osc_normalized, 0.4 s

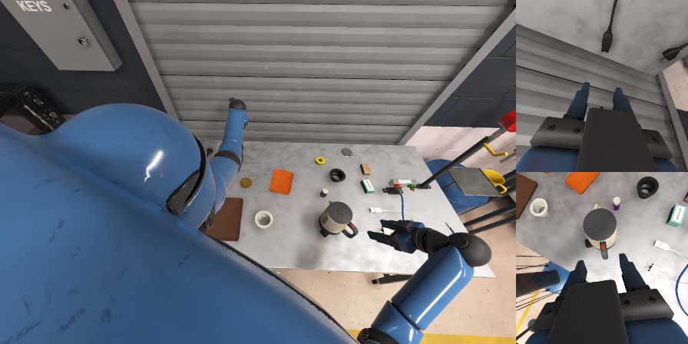R 530 -114 1084, 13 56 -82, 97 -22 0, 62. L 600 683 1036, 29 39 -87, -80 60 0, 46. Base. Head 43 54. Camera 83 50 1732, 42 40 -81, 68 -73 0

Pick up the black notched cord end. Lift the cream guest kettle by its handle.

[0.000, -0.003, -0.247, 0.000, 0.000, 0.000, -0.32, 0.002, -0.001, -0.244, 0.000, 0.000, 0.000, 0.03, 0.000, 0.000, 0.000, 0.000, 0.000]
